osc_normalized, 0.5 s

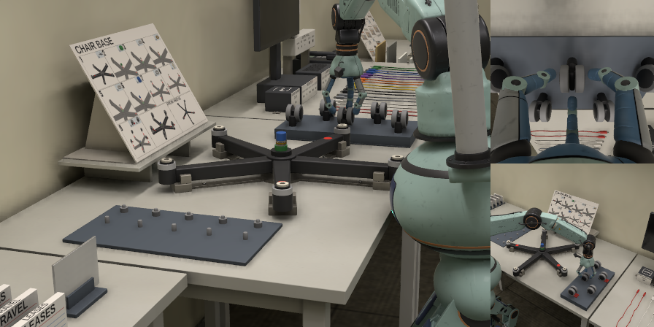R 317 -591 87, 0 1 -100, 87 -50 -1, 57, tips 0 -37 147, 31 18 147, -31 18 146. Base. Camera -199 1598 582, 34 -90 -28, -94 -34 -2

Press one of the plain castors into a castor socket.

[-0.002, -0.001, -0.104, 0.000, 0.000, 0.000, 0.54, 0.000, 0.064, -0.001, -0.065, -0.037, -0.004, 0.054, -0.032, -0.002, 0.000, 0.000, 0.000]
